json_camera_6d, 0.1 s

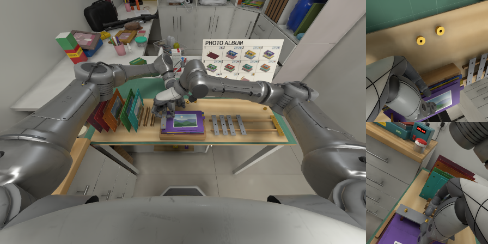R -85 -22 553, -10 70 71, -100 -7 -6, 6, tips 17 35 122, 19 66 124, 7 48 69, -11 46 62. L 2 -90 609, 39 76 -53, -4 -56 -83, 4, tips 16 -36 134, 17 -66 135, 7 -47 80, -11 -43 71. Base. Head 0 55. Camera 540, 0 -57 -82
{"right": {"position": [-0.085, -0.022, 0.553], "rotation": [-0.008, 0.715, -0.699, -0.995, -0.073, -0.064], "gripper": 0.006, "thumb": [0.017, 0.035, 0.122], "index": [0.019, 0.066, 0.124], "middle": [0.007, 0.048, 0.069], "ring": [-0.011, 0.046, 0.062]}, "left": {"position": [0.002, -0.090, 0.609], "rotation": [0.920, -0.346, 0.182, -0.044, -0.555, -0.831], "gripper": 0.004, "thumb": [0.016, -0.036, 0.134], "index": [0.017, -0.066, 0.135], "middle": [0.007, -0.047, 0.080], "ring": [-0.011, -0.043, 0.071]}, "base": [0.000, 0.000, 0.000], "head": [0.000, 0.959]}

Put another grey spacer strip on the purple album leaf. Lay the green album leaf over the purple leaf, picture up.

{"right": {"position": [-0.085, -0.013, 0.565], "rotation": [-0.004, 0.708, -0.706, -0.995, -0.071, -0.065], "gripper": 0.000, "thumb": [0.017, 0.042, 0.120], "index": [0.020, 0.060, 0.121], "middle": [0.007, 0.048, 0.069], "ring": [-0.011, 0.046, 0.061]}, "left": {"position": [0.002, -0.090, 0.609], "rotation": [0.920, -0.346, 0.183, -0.044, -0.555, -0.830], "gripper": 0.004, "thumb": [0.016, -0.036, 0.134], "index": [0.017, -0.066, 0.135], "middle": [0.007, -0.047, 0.080], "ring": [-0.011, -0.043, 0.071]}, "base": [0.000, 0.000, 0.000], "head": [-0.001, 0.958]}
